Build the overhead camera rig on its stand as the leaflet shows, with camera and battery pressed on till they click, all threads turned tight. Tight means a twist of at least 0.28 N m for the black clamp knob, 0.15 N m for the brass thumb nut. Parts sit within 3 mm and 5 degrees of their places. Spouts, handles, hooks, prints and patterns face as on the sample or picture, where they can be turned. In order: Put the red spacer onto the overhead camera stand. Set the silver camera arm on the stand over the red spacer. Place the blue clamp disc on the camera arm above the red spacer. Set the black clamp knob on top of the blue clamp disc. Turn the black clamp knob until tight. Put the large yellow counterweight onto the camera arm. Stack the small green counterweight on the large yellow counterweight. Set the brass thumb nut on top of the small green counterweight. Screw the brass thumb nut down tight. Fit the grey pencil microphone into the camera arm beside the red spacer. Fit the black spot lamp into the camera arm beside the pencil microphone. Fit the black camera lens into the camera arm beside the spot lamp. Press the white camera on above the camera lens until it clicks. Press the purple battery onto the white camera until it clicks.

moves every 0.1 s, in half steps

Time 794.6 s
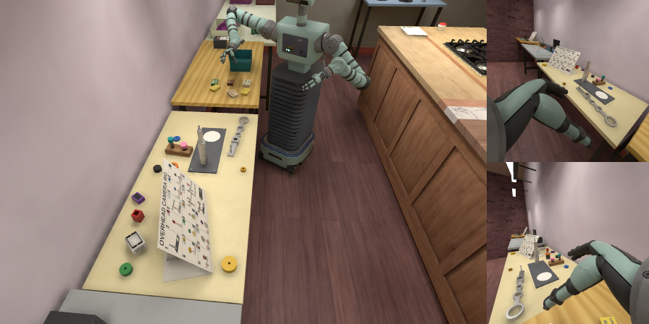C544 R479682665523556421418467453081t513490603i518589604m503590605e482640779 L588683592422557526533502594081t513510603i518411604m503411605e687700627

R502496502 L502498502
R500494502
R496490501500502500500
R489480495498506498500e497498496 L500496502
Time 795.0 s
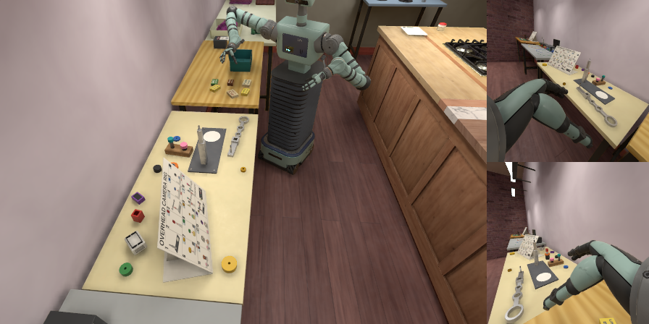C544 R478681664522556420418467454081t513490603i518589604m503590605e482640779 L588683592422557526533502594081t513510603i518411604m503411605e687700627

R483468490497512496500e497496492
R476458489499516496500e497490490
R472452488501518496500e498480484
R468446490505520495500e498478486
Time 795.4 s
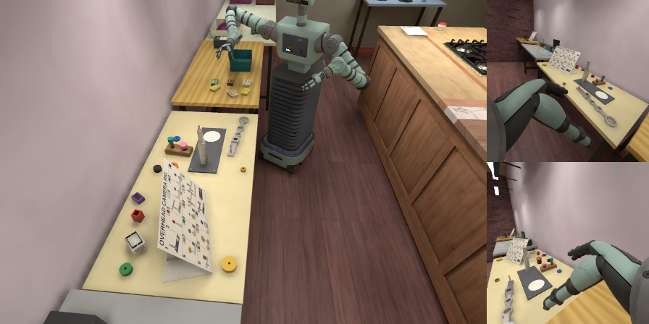C544 R472672661514556418411470464081t513490603i518589604m503590605e481637777 L587683592422557526533502594081t513510603i518411604m503411605e687700627

R467446496512522496500
R467442506516522498500
R468444516522520499500e515456494
R473442526526518501500e518460502
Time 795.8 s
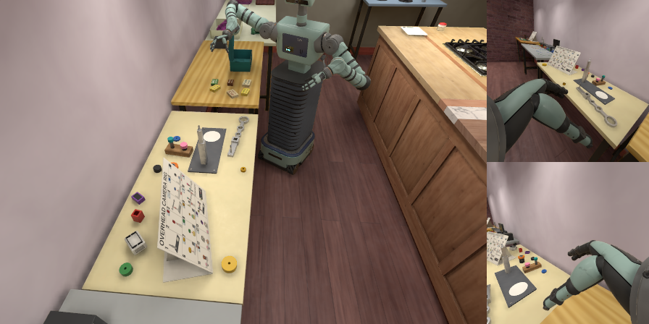C544 R463660663503567426406476475081t513490603i518589604m503590605e483630775 L588683592422557526533502594081t513510603i518411604m503411605e687700627

R481440537528514496500e523464509
R492440545525510493500e526468517
R507440550523506489500e527476523
R517442550518500485500e527484523
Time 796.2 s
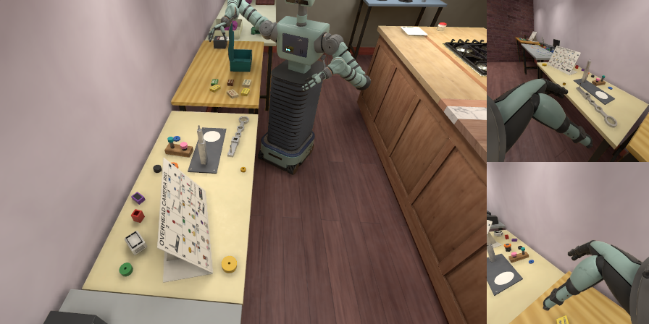C544 R462648673503579439404486477081t513490603i518589604m503590605e489622779 L588683592422557526533502594081t513510603i518411604m503411605e687700627

R526448545514494484500e525492525
R530452540510490485500e521496523
R531460534506488487500e517500520
R526468527503490490500e512502517
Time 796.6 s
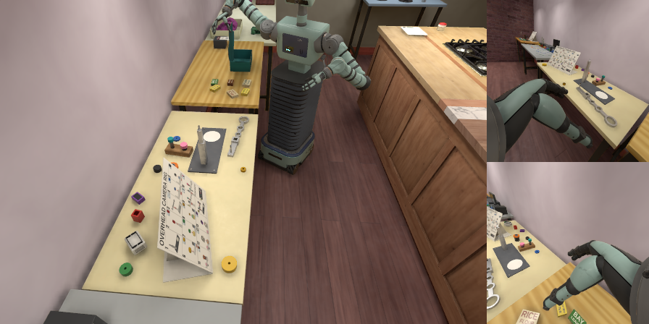C544 R469639681515582445405497470081t513490603i518589604m503590605e495620784 L588683592422557526533502594081t513510603i518411604m503411605e687700627

R518478518501492494500e507502509
R511488509501496496500e503502504
Re498502500
hold
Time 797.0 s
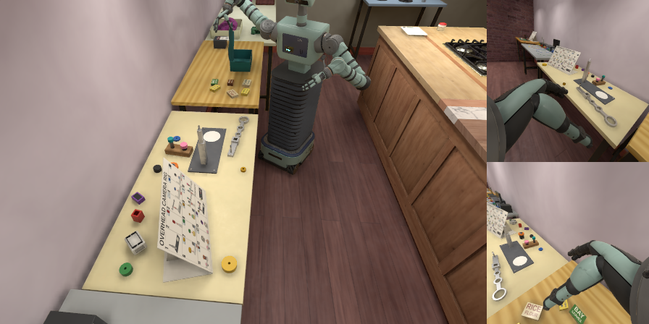C544 R470637682519582446406500467081t513490603i518589604m503590605e496620786 L588683592422557526533502594081t513510603i518411604m503411605e687700627

hold
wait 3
R503494504
hold
hold
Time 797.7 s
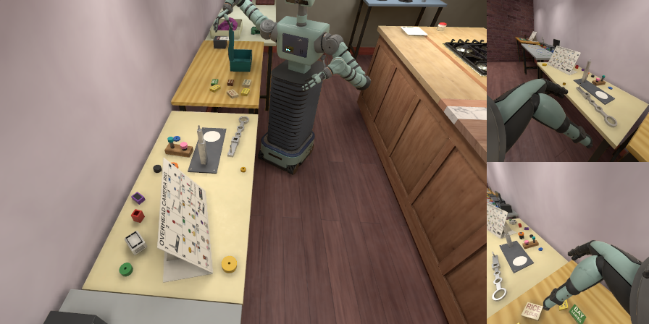C544 R471637683519582446406500467081t513490603i518589604m503590605e496620786 L588683592422557526533502594081t513510603i518411604m503411605e687700627

hold
B501501500
B504503501
B510507503
B517511506
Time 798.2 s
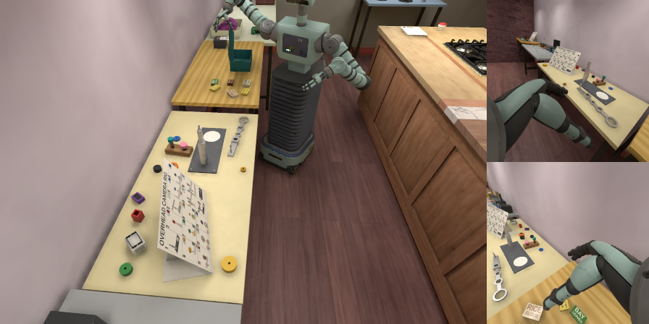C544 R471637681519582446406500467081t513490603i518589604m503590605e496620783 L588682591422558526533502595081t513510603i518411604m503411605e687700625

B523516507
B528520509
B533523511
B538527512
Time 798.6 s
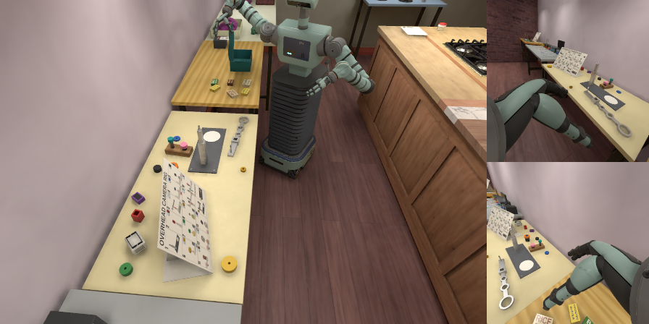C544 R472637661521582447407500464081t513490603i518589604m503590605e494620765 L591683575422557524530502595081t513510603i518411604m503411605e689700613

B542530513
B546533515
B549535516
B552537516
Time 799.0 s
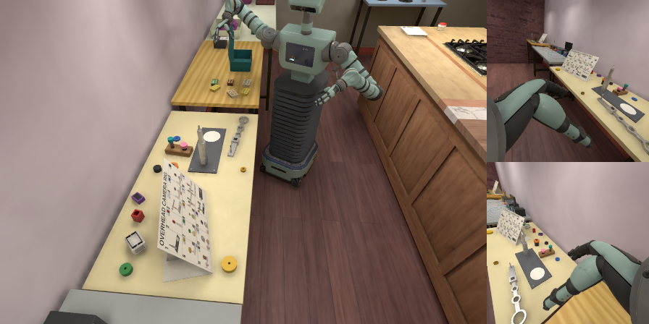C544 R474637631523582448408500460081t513490603i518589604m503590605e492620735 L598683550421558520526502597081t513510603i518411604m503411605e694700592

B555539517
B556540518
B557541519
B557541519
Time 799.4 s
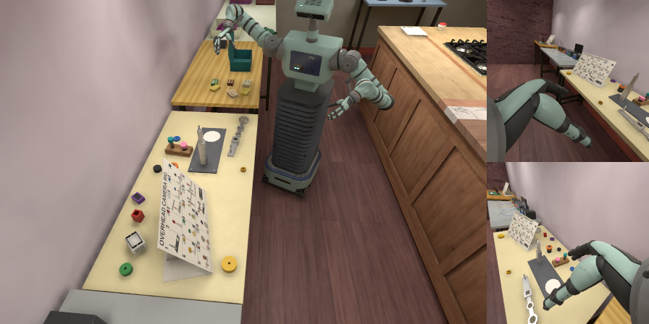C544 R479637593526582449411500455081t513490603i518589604m503590605e491620699 L607683519420558516520502598081t513510603i518411604m503411605e701700567

B557541518
B556540518
B554539517
B552537517
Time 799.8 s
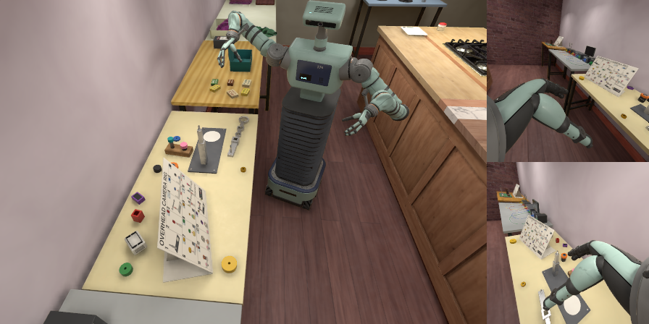C544 R487637556529582451413500450081t513490603i518589604m503590605e493620663 L618683489419557511515501599081t513510603i518411604m503411605e709700542

B549535516
B546533515
B542530513
B537527512
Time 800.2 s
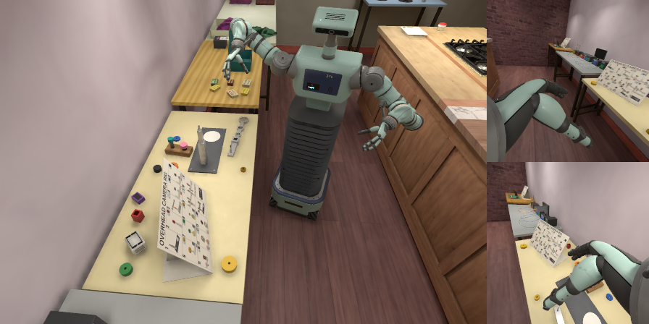C544 R495637525531582452416500446081t513490603i518589604m503590605e496620632 L629683465418557508510501599081t513510603i518411604m503411605e718700522

B532523510
B528519509
B522515507
B516512505
